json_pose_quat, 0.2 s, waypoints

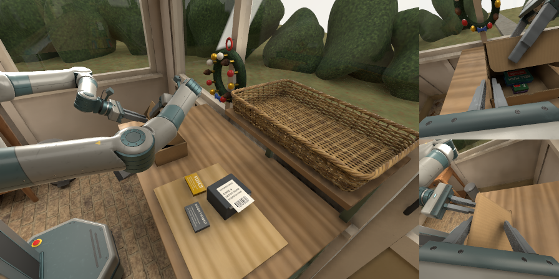R 699 17 161, -27 66 -70, 91 -6 -41, 87. L 634 95 122, 83 -6 -56, -8 -100 -2, 18. Base. Camera 427 -770 642, 46 64 -61, 83 -56 3
{"right": {"position": [0.699, 0.017, 0.161], "rotation": [0.372, -0.718, -0.578, -0.109], "gripper": 0.087}, "left": {"position": [0.634, 0.095, 0.122], "rotation": [0.012, 0.881, -0.040, 0.471], "gripper": 0.018}, "base": [0.000, 0.000, 0.000]}

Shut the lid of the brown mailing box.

{"right": {"position": [0.694, 0.017, 0.155], "rotation": [0.348, -0.716, -0.589, -0.138], "gripper": 0.086}, "left": {"position": [0.615, 0.130, 0.128], "rotation": [0.012, 0.881, -0.039, 0.471]}}
